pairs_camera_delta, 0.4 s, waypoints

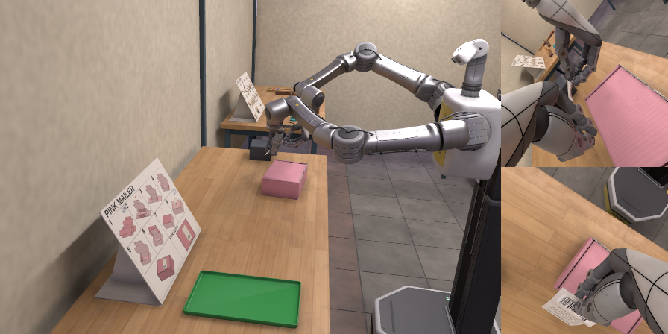R 159 -118 1993, -81 43 39, 53 84 16, 0, tips 18 46 134, 25 57 135, 7 58 135, -12 53 132. L 95 -63 1882, -23 89 39, -27 33 -91, 0, tips 18 -46 133, 26 -56 136, 6 -54 135, -11 -55 131. Base. Camera 784, 3 -93 -36

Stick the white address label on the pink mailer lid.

R: position x=+2 y=+46 z=-72 rotation rx=-0.3 ry=+0.9 rz=-1.0 grip=+1 thumb thumb_x=+2 thumb_y=+18 thumb_z=-8 index index_x=-3 index_y=-11 index_z=-5 middle middle_x=-1 middle_y=-7 middle_z=-3 ring ring_x=+0 ring_y=+0 ring_z=+0 | L: position x=+0 y=+0 z=-1 thumb thumb_x=+0 thumb_y=-1 thumb_z=+0 index index_x=-1 index_y=+2 index_z=+0 middle middle_x=+0 middle_y=+0 middle_z=-1 ring ring_x=+0 ring_y=+0 ring_z=+0 | base forward=+0 left=+0 turn_left=+0.0
